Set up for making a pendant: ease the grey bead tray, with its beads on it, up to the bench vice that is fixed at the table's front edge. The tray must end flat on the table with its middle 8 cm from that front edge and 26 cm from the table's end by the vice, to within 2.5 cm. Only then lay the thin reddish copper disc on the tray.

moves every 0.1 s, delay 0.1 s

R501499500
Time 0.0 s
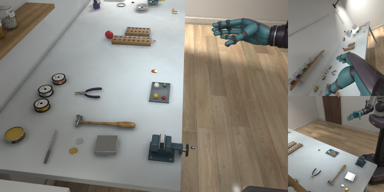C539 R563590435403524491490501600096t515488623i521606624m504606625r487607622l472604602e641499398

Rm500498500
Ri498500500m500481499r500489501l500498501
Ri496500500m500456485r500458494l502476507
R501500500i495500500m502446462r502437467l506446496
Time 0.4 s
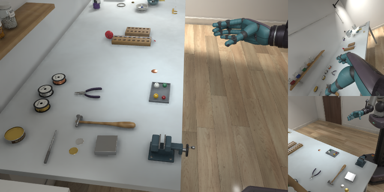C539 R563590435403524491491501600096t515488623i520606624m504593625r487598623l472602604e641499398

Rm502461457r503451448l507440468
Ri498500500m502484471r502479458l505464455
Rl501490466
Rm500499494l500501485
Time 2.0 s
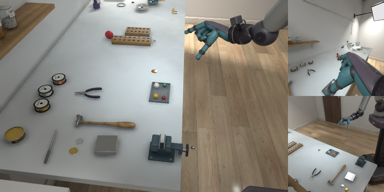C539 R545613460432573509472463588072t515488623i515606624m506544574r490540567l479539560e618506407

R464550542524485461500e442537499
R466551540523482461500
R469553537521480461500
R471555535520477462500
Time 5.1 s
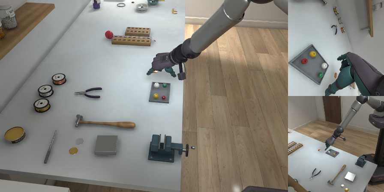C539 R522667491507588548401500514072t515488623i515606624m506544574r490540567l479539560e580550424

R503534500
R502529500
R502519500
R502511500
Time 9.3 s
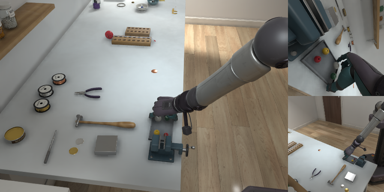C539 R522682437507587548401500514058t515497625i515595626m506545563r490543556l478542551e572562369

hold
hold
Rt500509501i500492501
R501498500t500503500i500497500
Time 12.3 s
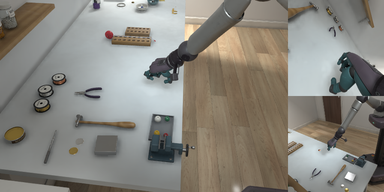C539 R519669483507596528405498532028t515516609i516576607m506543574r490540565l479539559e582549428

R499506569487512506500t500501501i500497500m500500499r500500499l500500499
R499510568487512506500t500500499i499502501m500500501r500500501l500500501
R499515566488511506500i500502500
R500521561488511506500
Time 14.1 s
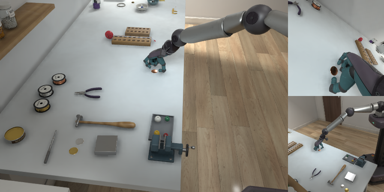C539 R517685525500600500416500555027t516517607i516576607m506543574r490540566l479539560e601591461

R501504499
R501502499
hold
hold
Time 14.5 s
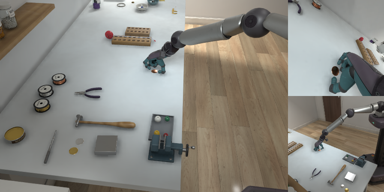C539 R517687525500600500416500555027t516517607i516576607m506543574r490540566l479539560e600593460

hold
Rt501506500i500495501
hold
hold
Ri500495500
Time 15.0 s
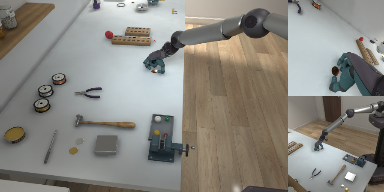C539 R517687525500600500416500555023t516520607i516574607m506543574r490540566l479539560e600593460

hold
Rt500497500i501495500
Rt500495500i501495500
Ri501495500
Ri501495500
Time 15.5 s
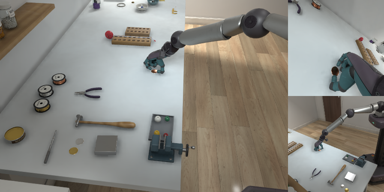C539 R516687525499600501416499555020t517522607i517570608m506543574r490540566l479539560e600593460

Ri501494500
hold
Rt500502500i500498499
Rt500505499i501495498m500500498r500500498l500501498
Rt500505499m500500497r500500497l501500497
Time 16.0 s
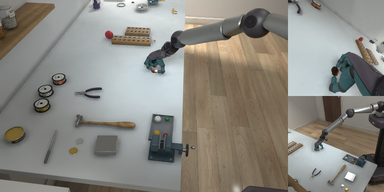C539 R516687525499600500416499555021t517519607i518566608m506543574r490540566l479539560e600593460

Rt500505499i500496499m500500497r500500497l501500497
Ri500496499m500500497r500500497l501500497
R501499499m500500497r500500497
R501497500m500500497r500500497l500500498
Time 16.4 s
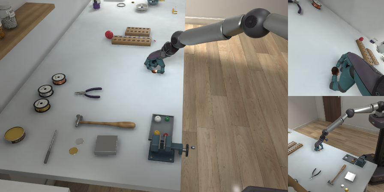C539 R517687525500600500416500555016t517523607i517565608m506543571r490540563l479539556e600593460

R501493500m500500497r500500497l500500498
R501489500
R501485500m500500497r500501498l500501498
R502484499
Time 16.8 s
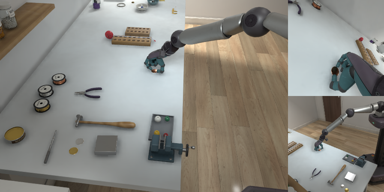C539 R516685525500600500416500555016t517524607i517565608m506543567r490540559l479539554e600592461

R502483499t500501499m500501498l500501499
R502483499t500500499i501496498m500501500r499501500l500501500
R501485499t499500499m500500502r499501501l500500501
Rl500500502
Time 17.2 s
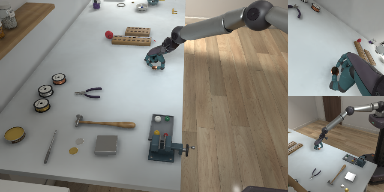C539 R517680525500600500416500555016t517523607i517565608m506544565r490541558l478541552e601586461

Rm500500502r500500502
hold
hold
R501496495
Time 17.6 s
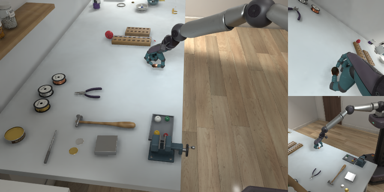C539 R517678525500600500416500555017t516523607i518565608m506544567r490541560l478541554e601584461

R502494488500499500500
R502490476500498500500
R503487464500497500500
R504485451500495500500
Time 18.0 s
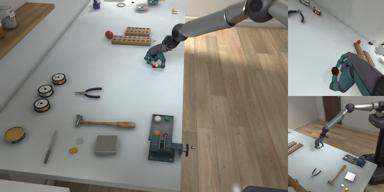C539 R517676520500600500416500554017t516523607i518565608m506544567r490541560l478541554e601579461

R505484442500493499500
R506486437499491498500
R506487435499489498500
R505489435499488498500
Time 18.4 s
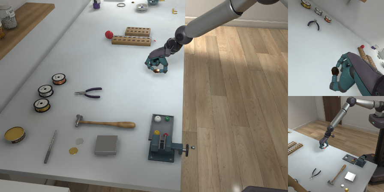C539 R518672502501600500412501547017t516523607i518565608m506544567r490541560l478541554e601563458

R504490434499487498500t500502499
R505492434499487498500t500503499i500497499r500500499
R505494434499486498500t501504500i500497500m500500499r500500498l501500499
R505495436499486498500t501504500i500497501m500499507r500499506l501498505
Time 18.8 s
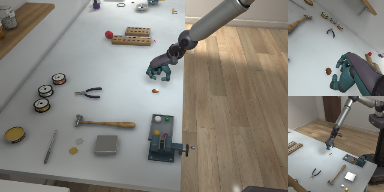C539 R519669480503600500406503533012t516525606i518561606m506544567r490541560l478541554e600552452

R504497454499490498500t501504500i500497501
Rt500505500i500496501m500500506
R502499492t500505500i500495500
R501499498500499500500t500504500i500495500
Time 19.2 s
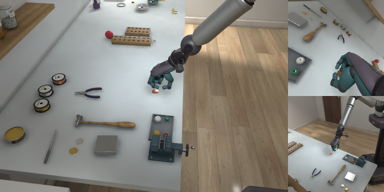C539 R520668466505600500403505523004t517531606i518557608m506543574r490540566l479539559e599546448

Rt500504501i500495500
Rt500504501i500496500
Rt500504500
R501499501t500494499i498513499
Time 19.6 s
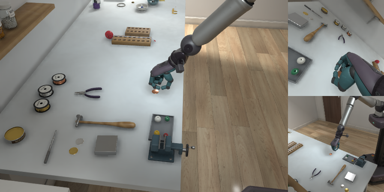C539 R520668465505600500403505523000t517536607i519552608m506543574r490540566l479539559e599546448

R500500505500499500500t499482500i497521500
R499502511500496501500t498482500i498518499
R497506521500491502500t498489500i498513499
R496510529499486502500t500496500
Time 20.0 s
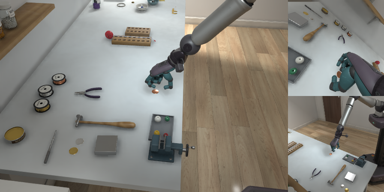C539 R519668466505600500402505521020t516522607i517570608m506543574r490540566l479539559e600547449

R495515533499483503500
R495520533499481503500
R496524530500482504500
R497527526500485504500
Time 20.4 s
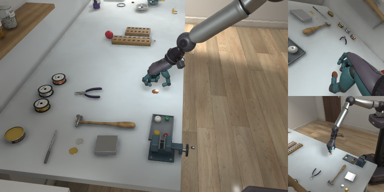C539 R517674477502600500400502500027t516518607i516577607m506543574r490540566l479539559e609563464

R499526518500489503500
R500522511
R501514505
R501508502
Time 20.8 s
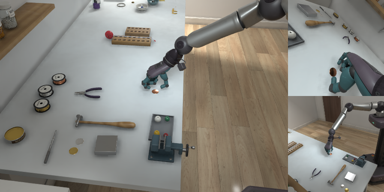C539 R516683484500600500401500488027t516518607i516577607m506543574r490540566l479539559e615581470

hold
R500502499
hold
R501500499
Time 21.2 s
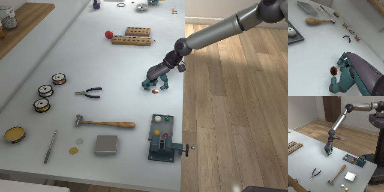C539 R516684484499600500401499488027t516518607i516577607m506543574r490540566l479539559e614584470

hold
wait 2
R501502500500499500500
R501505500
R501506500
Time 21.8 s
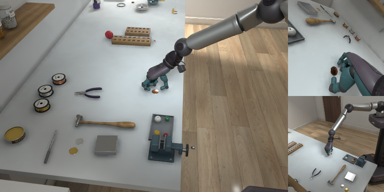C539 R516684484499600500401499488027t516518607i516577607m506543574r490540566l479539559e614584470

R501505500
R501504500
hold
Rt499500500
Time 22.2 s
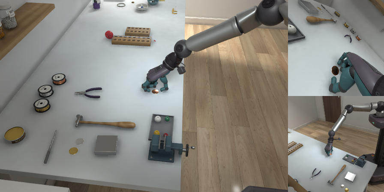C539 R516687484500600500401500487027t516518607i516577607m506543574r490540566l479539559e614586470

hold
hold
Rt501505500i501495501
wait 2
Rt500502500i500495500
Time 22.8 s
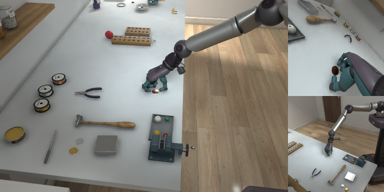C539 R516687484499600500401499487021t517522607i517573607m506543574r490540566l479539559e614586470

Ri500495500
Rt499498500i500495500
Rt499496500i500495500
Ri501496500
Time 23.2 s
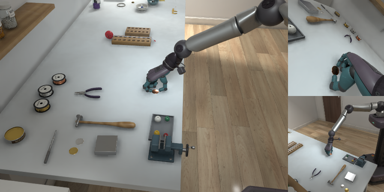C539 R516687484499600500401499487018t517523606i517568607m506543574r490540566l479539559e614586470

Rt500497500i501496500
Ri500496500
Ri500496501
Ri500496501
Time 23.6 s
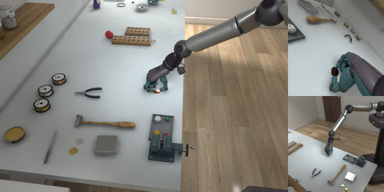C539 R516687484500600500401500487018t516520606i518562607m506543574r490540566l479539559e614586470

Ri500496500
Ri501495500
Rt500502500i500499499m500500499
Rt500505499i500497498m500500497r500500497l500501498
R502499500l501500497
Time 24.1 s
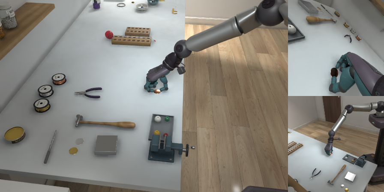C539 R516687484499600500401499487018t516519607i518560608m506543574r490540566l479539559e614586470

R501496500i501496498m500500497r500500497l501500497
R500493499t500502499m500500497r500500497l501501497
R500489499
R500486499m500500497r500500497l500500498
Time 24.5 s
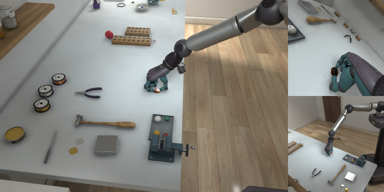C539 R516686484500600500401500487017t517521607i518562608m506544570r490540562l479540555e614586470

R501484500m500500497l500500498
R501483500
R501483500m500501497r500501498l500501499
R501485500
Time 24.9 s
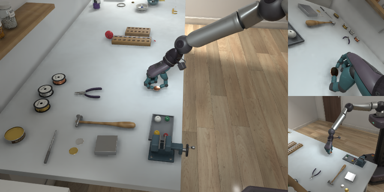C539 R516681484500600500401500487017t517520607i518562608m506544566r490540559l479540553e615582470

hold
Rr500501499l500501499
hold
hold
R501495495
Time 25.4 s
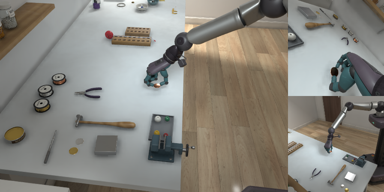C539 R516678484500600500401500487018t517520607i518562608m506545564r490542558l478541552e615579470

R502491488
R503485476
R504481463500500499500
R506479450500500498500
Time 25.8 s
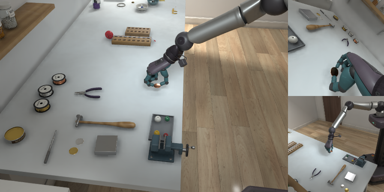C539 R516676481499600500401499487018t517520607i518562608m506545564r490542557l478541552e615576470

R506480440500500497500
R507484434500501496500
R507487431500501496500
R508493430500501496500
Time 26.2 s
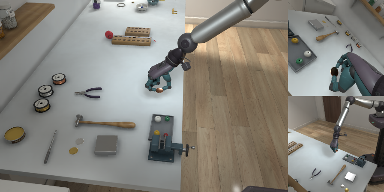C539 R518670463502600500401502488018t517520607i518562608m506545564r490542557l478541552e611560464

R508498431501501496500
R508508433501500495500
R507518437501500495500
R505531451
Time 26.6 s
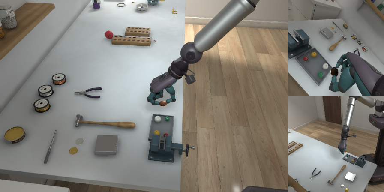C539 R520669440507600501401507489018t517520607i518562608m506545564r490542557l478541552e599547449

R504539466
R503536482500500499500
R502527492
R502516497
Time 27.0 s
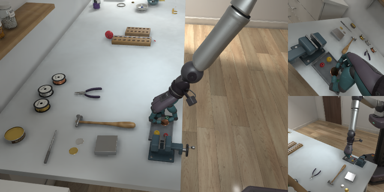C539 R521680426510599501401510489018t517520607i518562608m506545564r490542557l478541552e588550438

R502509499
hold
hold
hold
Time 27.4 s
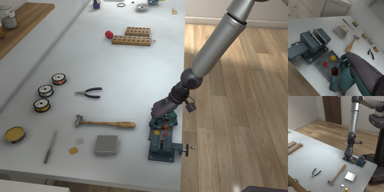C539 R521685426511599501401511489018t517520607i518562608m506545564r490542557l478541552e586553438

hold
R501499500t499501499i500497499
R501498500t501500500i500499500
R501497500t500498500i500502500
R501495500t499496500i500505499
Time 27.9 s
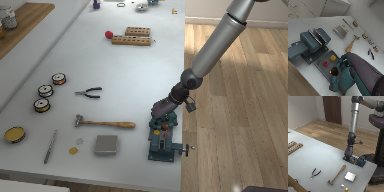C539 R521685426511599501401511489018t517520607i518562608m506545564r490542557l478541552e586554438

R501491500t498491505i498516500m500499502r500500502l500500502
R501486500t499489513i497523513m500499505l501498503
R501477501502500501500t499486516i498520516m500500506r500498506l500499503
R502470501505500502500t500493510m500500506r500499505
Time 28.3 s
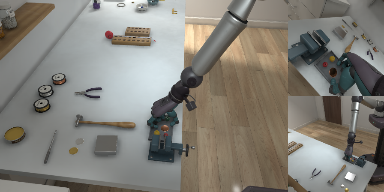C539 R521683426511599501401511489034t516511614i516578613m506544567r490542559l478541554e587552438

R503466502511500504500m500500505r500499505l501498503
R503465502515499505500t500501500r500500502l501498503
R503466504518499506500r500500502l501500504
R503468506519499506500l500500501
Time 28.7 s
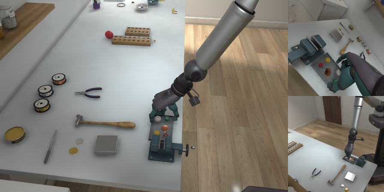C539 R522673427507599511401508489047t515505624i515589624m506544574r490540565l479538557e587541427

R504470508520499506500l500500501
R504472510520499506500
R504474512519499506500
R503476513517499506500
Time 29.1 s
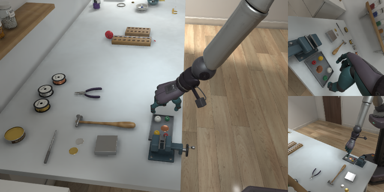C539 R522663430500595532401504489047t515505623i515589624m506544574r490540566l479539559e584532404

R503480512513500504500
R503485510509500503500
hold
R502496503
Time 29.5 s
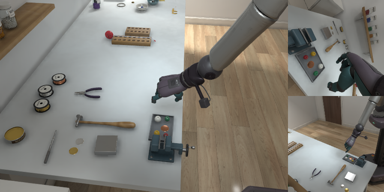C539 R523656434495588547401500489047t515504623i515589624m506544574r490540566l479539559e585531390

hold
hold
hold
hold
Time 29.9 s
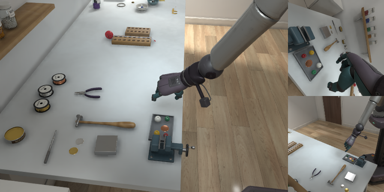C539 R523655435495587548401500489047t515504623i515589624m506544574r490540566l479539559e585530389

hold
hold
hold
hold
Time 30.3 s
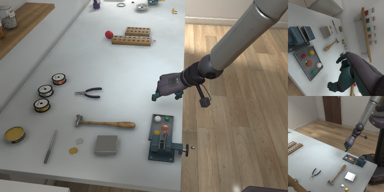C539 R523655435495587548401500489047t515504623i515589624m506544574r490540566l479539559e585531389

hold
hold
hold
hold
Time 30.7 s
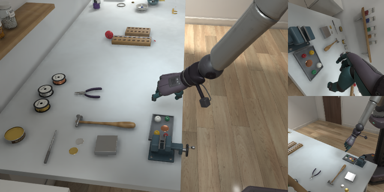C539 R523655435495587548401500489047t515504623i515589624m506544574r490540566l479539559e585531389

done
